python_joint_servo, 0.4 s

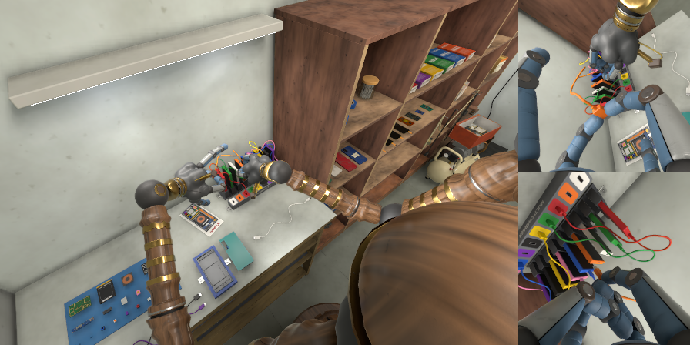R joints 8 13 -40 98 -21 -62 36, 790 -11 229, 81 1 -59, 59 0 81, 0, tips 0 33 116, 9 0 176, 0 -8 151, -10 0 177. L joints 65 38 -73 104 79 -71 39, 717 164 359, 33 -76 -55, -93 -35 -8, 10, tips 0 15 161, 116 0 177, 0 -15 161, -116 0 177. Torso joints 642. Base. Camera 138 368 1020, 55 -38 -74, -59 -81 -3
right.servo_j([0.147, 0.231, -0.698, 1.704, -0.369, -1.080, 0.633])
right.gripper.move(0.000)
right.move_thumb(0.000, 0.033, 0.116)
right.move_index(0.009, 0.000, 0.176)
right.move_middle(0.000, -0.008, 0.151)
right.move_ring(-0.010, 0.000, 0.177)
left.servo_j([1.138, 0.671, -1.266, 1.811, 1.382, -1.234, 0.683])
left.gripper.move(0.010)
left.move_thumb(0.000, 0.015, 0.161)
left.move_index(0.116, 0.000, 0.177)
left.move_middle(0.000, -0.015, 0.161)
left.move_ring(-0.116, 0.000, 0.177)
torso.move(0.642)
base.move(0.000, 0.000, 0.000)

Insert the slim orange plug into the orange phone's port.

right.servo_j([0.131, 0.376, -0.673, 1.526, -0.295, -1.041, 0.654])
right.move_thumb(0.000, 0.035, 0.122)
right.move_index(-0.006, 0.000, 0.167)
right.move_middle(0.000, -0.021, 0.139)
right.move_ring(0.007, 0.000, 0.166)
left.servo_j([1.205, 0.481, -1.260, 1.692, 1.450, -1.106, 0.492])
left.gripper.move(0.000)
left.move_thumb(0.000, 0.004, 0.151)
left.move_index(0.116, 0.000, 0.176)
left.move_middle(0.000, 0.005, 0.144)
left.move_ring(-0.115, 0.000, 0.177)
